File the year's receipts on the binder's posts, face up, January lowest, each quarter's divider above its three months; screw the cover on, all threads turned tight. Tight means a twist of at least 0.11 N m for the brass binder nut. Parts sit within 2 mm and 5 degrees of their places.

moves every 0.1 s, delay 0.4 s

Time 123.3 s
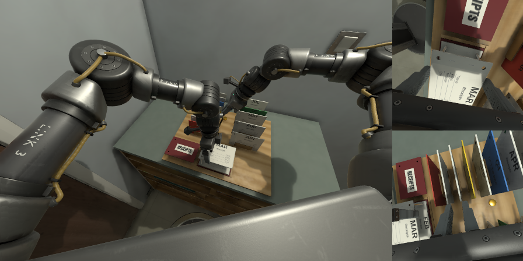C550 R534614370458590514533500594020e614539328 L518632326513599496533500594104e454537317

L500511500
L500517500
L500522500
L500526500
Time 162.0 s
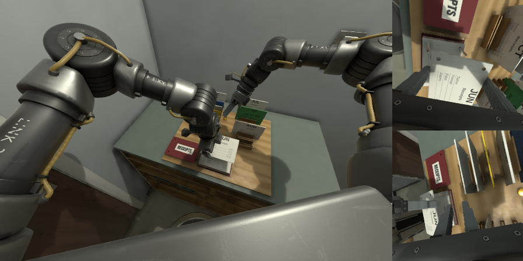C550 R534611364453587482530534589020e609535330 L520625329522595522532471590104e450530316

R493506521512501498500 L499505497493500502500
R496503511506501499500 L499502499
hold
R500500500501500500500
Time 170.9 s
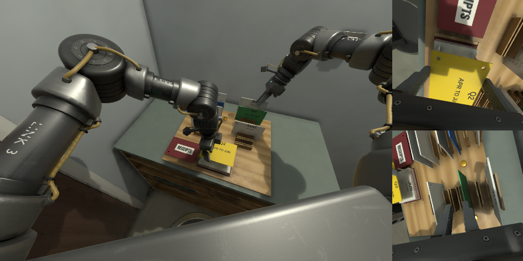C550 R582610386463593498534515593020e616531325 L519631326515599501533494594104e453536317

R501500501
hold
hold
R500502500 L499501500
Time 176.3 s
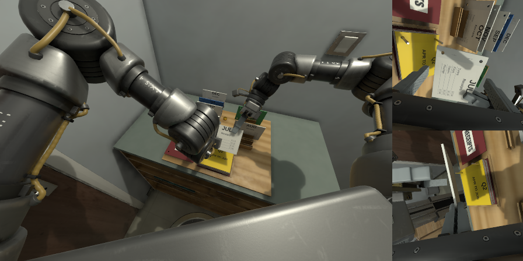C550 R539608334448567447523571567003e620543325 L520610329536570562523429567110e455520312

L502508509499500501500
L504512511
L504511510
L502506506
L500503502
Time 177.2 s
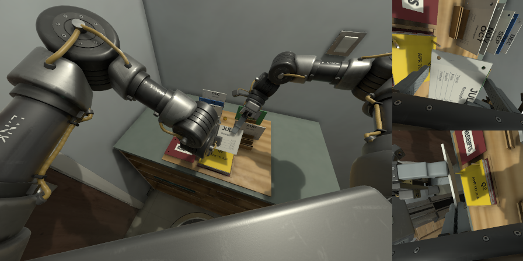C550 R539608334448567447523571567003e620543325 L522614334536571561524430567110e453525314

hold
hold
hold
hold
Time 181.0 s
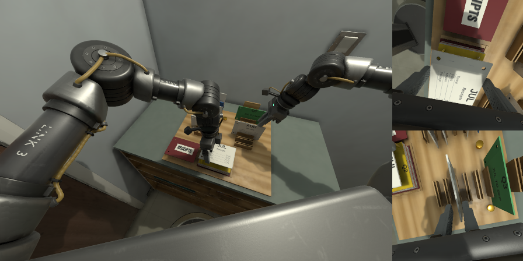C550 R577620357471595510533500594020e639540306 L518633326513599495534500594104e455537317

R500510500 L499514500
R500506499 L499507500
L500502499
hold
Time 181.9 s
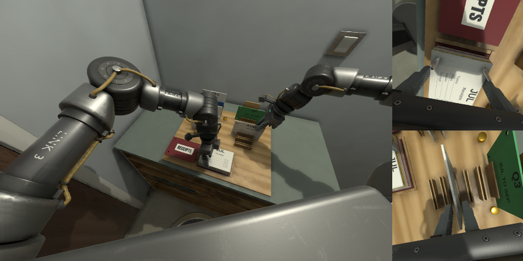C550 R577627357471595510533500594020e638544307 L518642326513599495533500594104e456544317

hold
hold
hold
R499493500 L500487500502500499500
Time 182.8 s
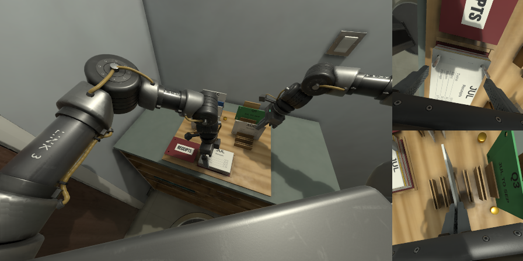C551 R577625356471595510533501594003e638543307 L518637326514599498534497594110e454541317

R481487490489500504500 L502479504519500493500
R473494485485500505500 L502479504519500493500
R468497482482500506500 L502479504518500493500
R466497480481500507500 L501478503519500493500e506483494
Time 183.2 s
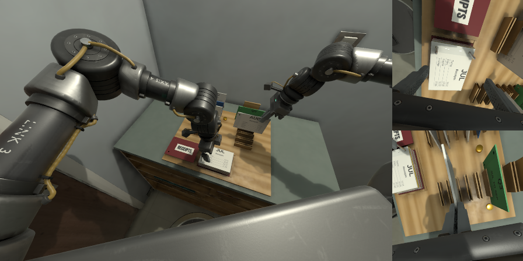C550 R576612356470595508533502594003e639537306 L519626327521596518533476591110e451532317

R466497480481500508500 L501479503519500494500
R466498480481500508500 L501479502518500494500
R467499480481500507500 L502484501513500495500
R466499480481500507500 L501489501508500497500
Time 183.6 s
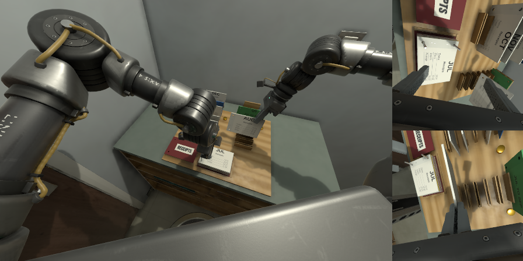C550 R564609349462591485532528590003e632535313 L520616329531584545528446580110e450524314

R466499480481500507500e482511516 L500495501504500498500
R468499481482500507500e485512514
R476499485487500505500
R486500491492500503500
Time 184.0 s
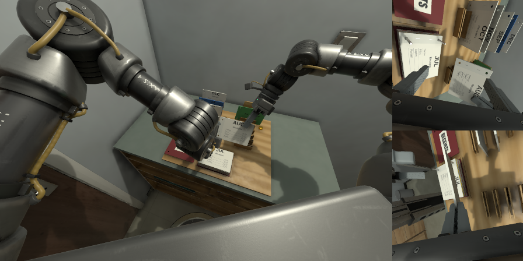C550 R552608342455582465529551581003e626537319 L520610329536572560524431568110e453520313

R494500496
hold
hold
hold
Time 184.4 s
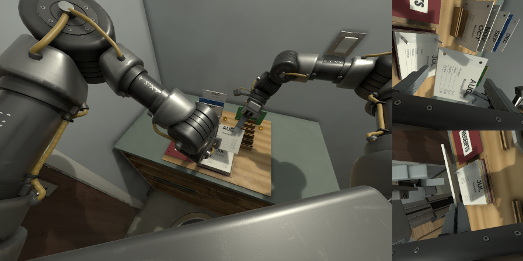C550 R540608334449568448524570567003e620543325 L520610329537570561523429567110e455520312

L500502502
L501505505500500501500
L503509509
L504512511
L503511510
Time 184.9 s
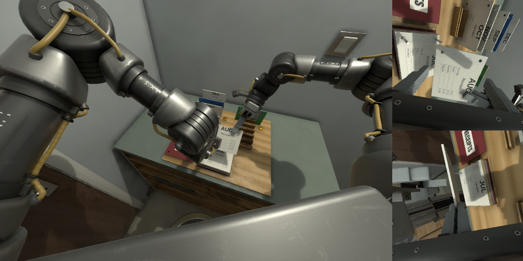C550 R539608334449567447524571567003e619543325 L520610330537570561523429567110e455520312

L501507507
hold
hold
R500499499
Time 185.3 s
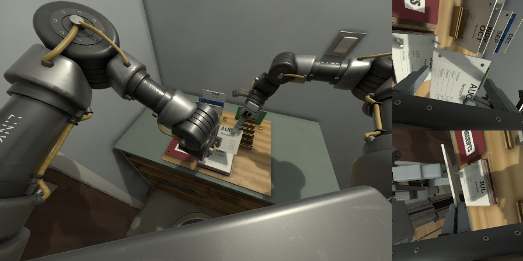C550 R539608334449567447524570567003e619543325 L521614333536570561524430567110e454524314

L500500500500500500487
L500500500
hold
hold
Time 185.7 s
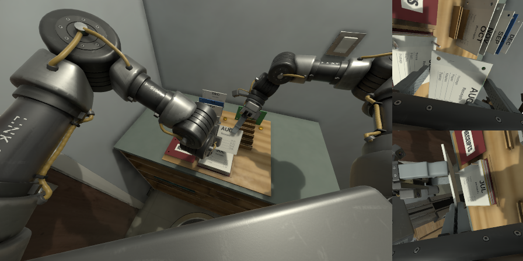C550 R539608334449567447524570567003e619543325 L522615334536570561524429567110e453526314

hold
hold
R500500500500500500517 L500500500500500500490
hold
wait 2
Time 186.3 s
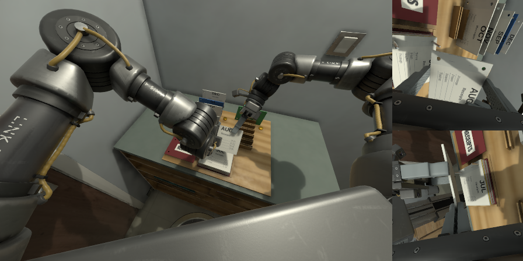C550 R539608334449567447524571567003e620543325 L522615334536570561524430567104e453526314

R500498501
R501495504
R502491514502500500500 L499502498497500501500
R502489526505501499500 L499506496492500503500
R499492537510501498500 L498510495487500504500
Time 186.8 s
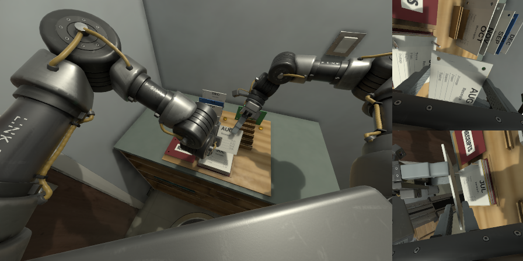C550 R540608334449567447524571567020e619543325 L522615334536570561524430567104e453526314

R495501542515501497500 L496513494484500505500
R492509544518501497500 L496515493482500506500
R490512545520501497500e486493507 L496515492481500507500
R491512545520502496500e485494507 L497515492481500507500
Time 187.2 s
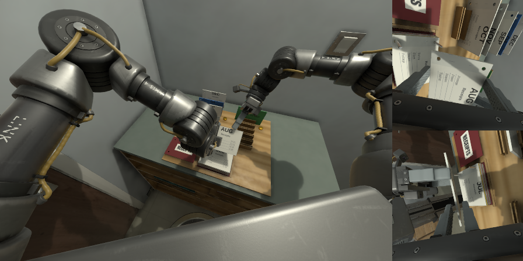C550 R540605342449570451525567570020e616539327 L522616333534575556526435572104e452527315

R491512545520502496500e485495507 L497515492481500507500
R490512545520502496500 L497515492482500506500
R490512545521502497500 L496515493482500506500
R490511545520502497500 L497514493482500506500
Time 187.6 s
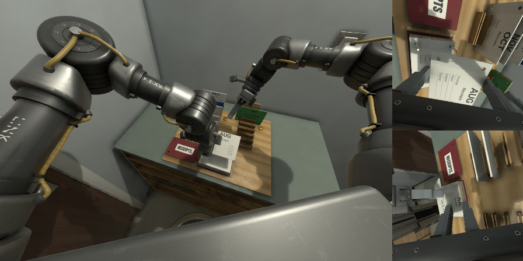C550 R538607357451581467527550582020e611536330 L521622331528588538530454584104e450528315

R491510544520501497500 L498512493483500506500
R493509537517501497500 L498509494488500504500
R495506525512501498500 L498506496493500502500
R496503513507501499500
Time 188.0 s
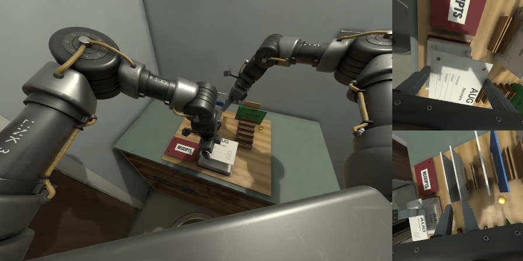C550 R534612375455589492531525592020e605535333 L519628328519597514533480592104e451532316

hold
hold
hold
hold
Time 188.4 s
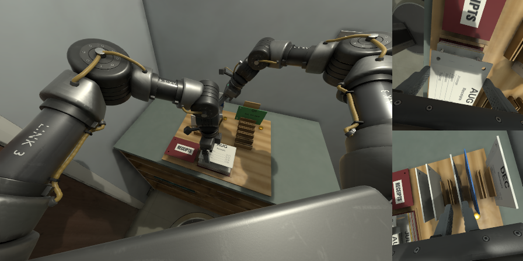C550 R531615390458590512533503594020e600537335 L518632326513599496534499594104e454536316

R500502500 L500501500500500501500
R500504500 L500502500
R500508500 L500506500
R500512499 L500510500
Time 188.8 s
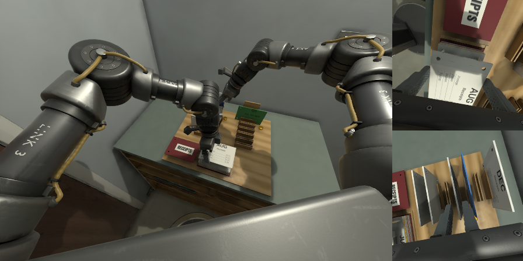C550 R530615391458590515533500594020e600538335 L518632326513599496534500594104e454537317

R499515499 L500516500
R499516500 L500520500
R500514500e496504502 L500517500
R500510500e498501501 L500512499
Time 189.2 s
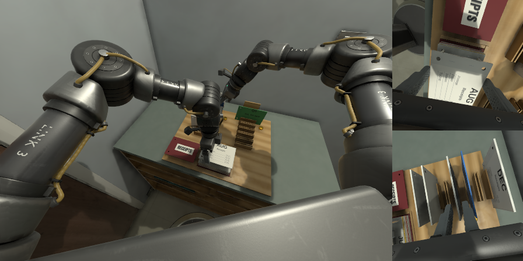C550 R530618391458590515533500594020e600539336 L518633326512599496534500594104e455538317

R500505499e498503501 L499506500
hold
L500500500
hold
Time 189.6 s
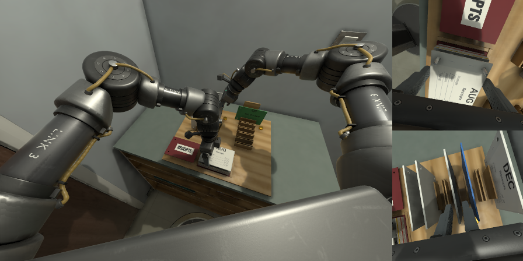C550 R530624391458590515533500594020e599542336 L518640326512599495534500594104e456543317

R500500500500500500480 L500500499500500500510
hold
hold
L500499500
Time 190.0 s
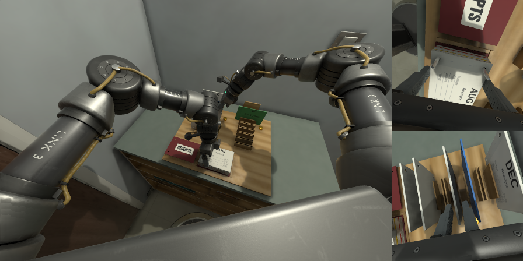C550 R530625391458590515533500594020e599543336 L518642326512599496534500594104e456544317

hold
hold
hold
hold
hold
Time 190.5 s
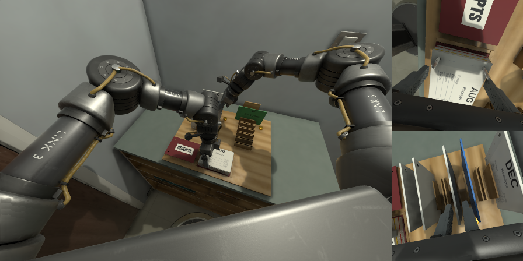C550 R530625391458590515533500594020e599543336 L518642326512599496534500594110e456544317

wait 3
R499494500 L500489500502500499500
R499486500 L500477501504500498500
R499470500 L500469502509500497500
R500457499 L501469502514500495500
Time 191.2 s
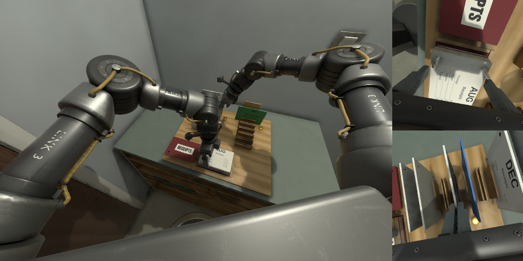C550 R530625391458590515533500594003e599543336 L518642326512599496534500594110e456544317

R500448499500500500500 L501472502517500494500
R501448495498500500500e500469493 L502477503518500494500
R502455485494500502500e505473491 L502480504518500494500
R505466473490500504500e512481489 L502480503517500493500
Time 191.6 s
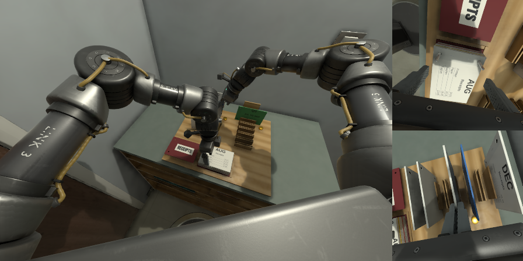C550 R530620391458590514533500594003e599540336 L518634326515599502534493594110e453538317

R508485462486500505500 L502480503517500493500e500483495
R509500455483500506500 L502480503518500494500e504484495
R509509452482500507500 L502479503518500494500e509485494
R509513452482500507500 L502479503517500494500
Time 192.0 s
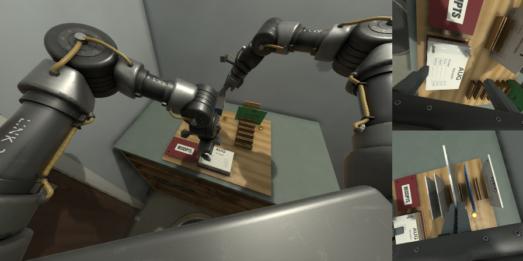C550 R531598387457590510534505594003e603527332 L519623328524593529532465588110e450528316

R509514452482499506500 L502482502515500494500
R509514452481499506500 L501485501512500495500
R509514451481500507500 L500491501508500497500
R509514451482500507500
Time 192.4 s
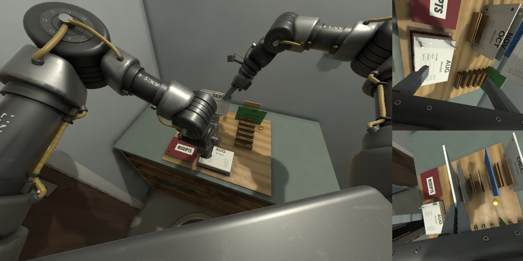C550 R534597370450586491532529590003e612531328 L520615329532580550527442576110e452522313

R509514452483500507500
R507513455483500506500e520519486
R505510468487500504500
R503506480493500503500
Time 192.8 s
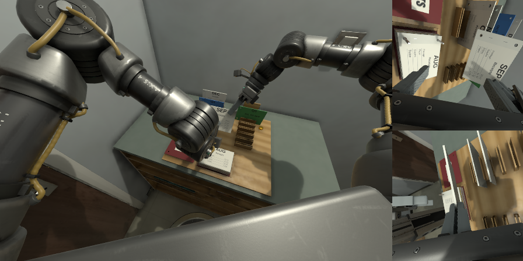C550 R538603350443576470529553580003e622540323 L520609330537570561523429567110e455520312

R501502491497500501500
hold
hold
hold
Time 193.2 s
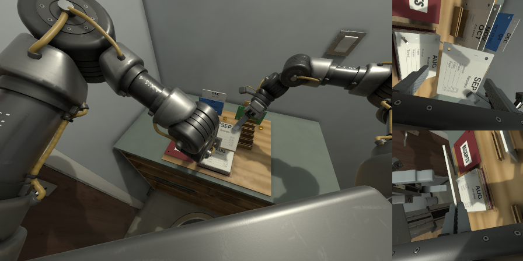C550 R541607335438565456524570568003e628546318 L520609330536570561523429567110e455520312

hold
L500501501
L501503503
L502508508
L504512511
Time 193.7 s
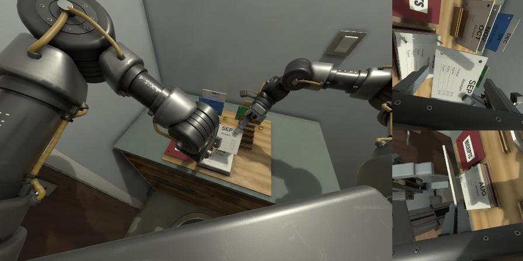C550 R541607333438564455524571567003e629546318 L520609330536570561523429567110e455520312

L503511510
L502507506
L501503502
hold
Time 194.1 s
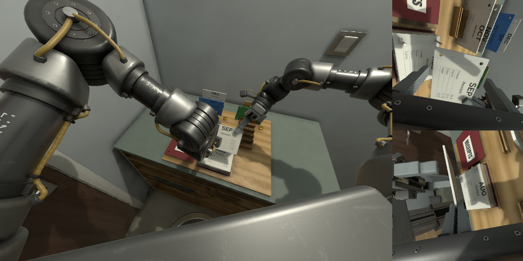C550 R541607334438564455524571567003e629546318 L521612332536570561523429567110e454523313

L500499500
L500499500500500500487
hold
hold
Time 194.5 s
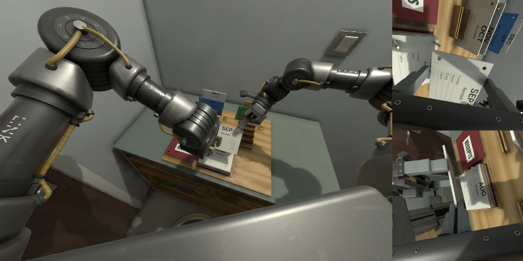C550 R541607333438564455524571567003e629546318 L522614334536570561524429567110e453526314

hold
hold
hold
hold
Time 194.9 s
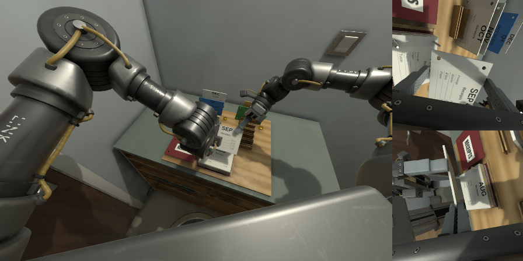C550 R541607333438564455524571567003e629546318 L522614334536570561524429567105e453525314

L500500500500500500490
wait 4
R499500500500500501517
hold
hold
hold
R501498501
R502495504
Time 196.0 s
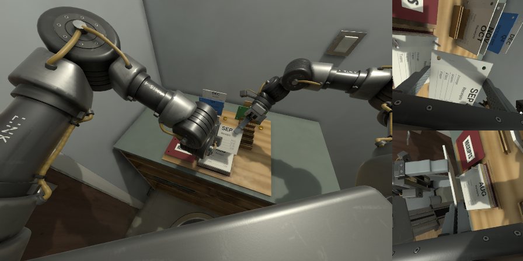C550 R541607334437563455524571567017e629546318 L522614334536570561524430567104e453525314

R507492513502500499500 L499502498497500501500
R514489524505499497500 L498506496492500503500
R523492532509499494500 L497511495487500505500
R530500535513499492500 L496514494484500506500
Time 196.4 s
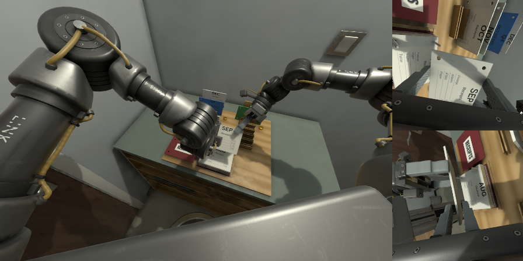C550 R542607334437563455524571567020e629546318 L522614334536570561524430567104e453525314

R536508536516499491500 L497515493482500506500
R538511535517498490500e498484499 L498515492481500506500
R538511536518498490500e497485499 L497515492481500507500
R537511536518498489500 L496515492481500507500
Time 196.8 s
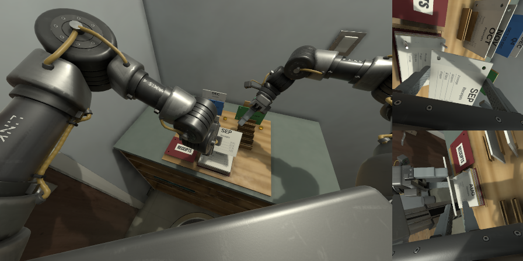C550 R548604344441570460526563573020e627541319 L521617333532579552527440575104e452526315

R537512536518499489500 L496515492481500506500
R538511536518499490500 L497515493481500506500
R538511536518499490500 L497514493483500506500
R537510535517499490500 L498513493484500506500
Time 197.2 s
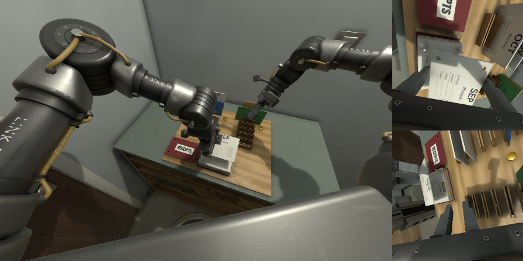C550 R563608359451584477531541586020e626535319 L520624330524593529531464588104e450529316

R531508530515499491500 L498509494488500505500
R521505521510499494500 L499505496493500503500
R511503511506500496500
R504501504 L499500500
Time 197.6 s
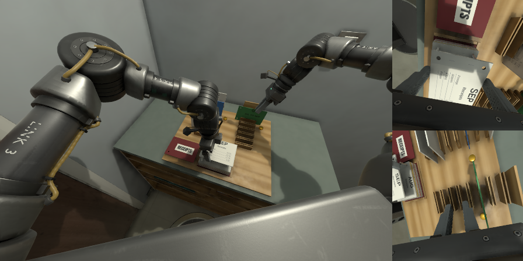C550 R580613375465594501534512593020e627534317 L519630326515599502533493594104e453535316

hold
hold
hold
R500502500 L500501500
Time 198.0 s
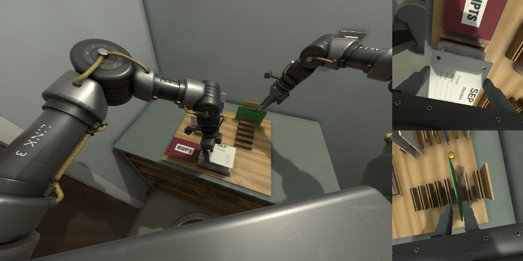C550 R586614381471595510533500594020e628535317 L519632325512599496534500594104e455536316

R500504500 L500502500
R500508499e499500501 L499505500
R499512500 L499508500
R499515500 L500514500
R500516500 L500518500
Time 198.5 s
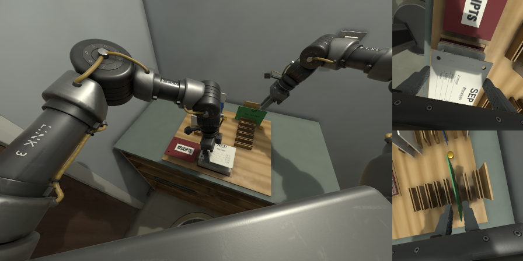C550 R586614381471595510533500594020e628535317 L519632326512599496533500594104e455536316

R500514500 L500517500
R500511499 L500511499
L500505499
R500501499
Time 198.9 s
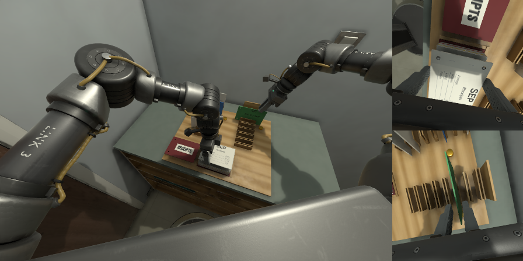C550 R586619381471595510533500594020e628536317 L518635326512599496533500594104e455539317

R500500500
R500500500500500500480 L500500500500500500510
hold
hold
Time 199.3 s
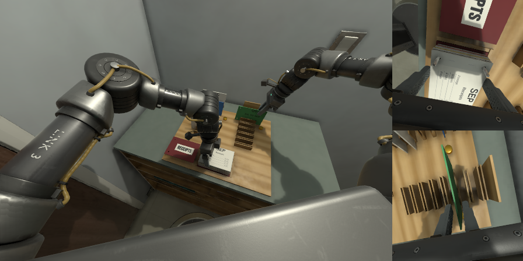C550 R586624381471595510533500594020e628538318 L519641326512599496533500594104e456543317

hold
hold
hold
R499493500 L500488500502500499500
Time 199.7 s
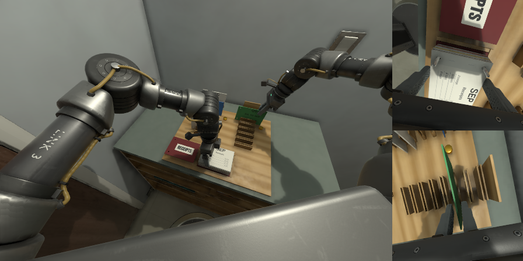C550 R586624381471595510533500594009e628538318 L519641326512599496533500594105e456543317

R499485500 L500476501505500498500
R499469500 L500470502510500496500
R499456499 L500471502515500495500
R498456498500500500500 L500474502518500494500
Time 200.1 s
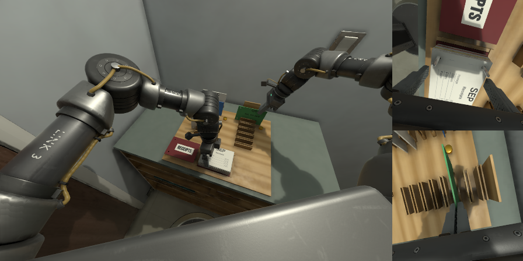C550 R586623381471595510533500594002e628538318 L519639326513599497533499594110e456542317

R495467494498500501500 L501477503518500493500
R485482485493500503500e495489501 L502479504518500493500
R474494476488500504500e492493505 L502479504518500493500
R467501468484500505500e491498507 L502478504519500493500e502482495
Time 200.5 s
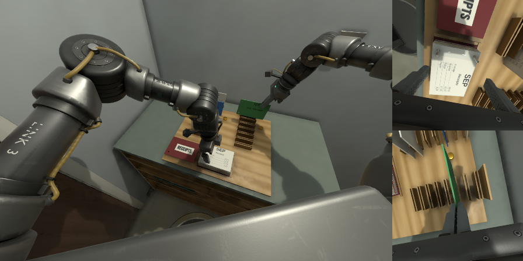C550 R586610381471595510534500594002e628533316 L519629327518598512533483593110e452535317

R464502464483500506500 L501478503519500493500e506483494
R463502463483500506500 L501478502518500493500e508485494
R464503462483499506500 L501479502517500494500
R464504463483500507500 L501484502514500495500
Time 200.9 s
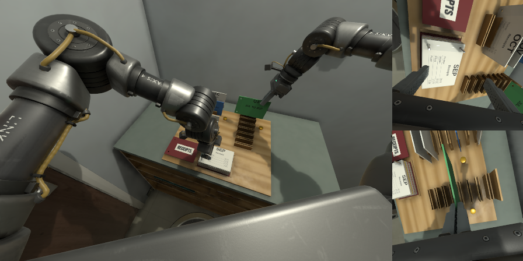C550 R577604372466594497533515593002e625529317 L520619328528587539529453583110e449526315

R463504463483500507500 L501489501510501497500
R463504463483500507500 L500494501
R463503463483500507500
R463504463483500506500
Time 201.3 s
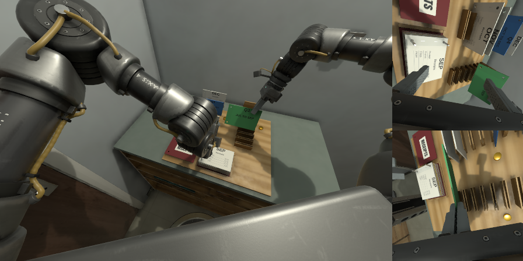C550 R562605357459588475531539587002e623532321 L520611329536573558524433570110e453520313

R465504465484500506500e494518507
R474503474488500505500
R484502484492500504500
R493501492
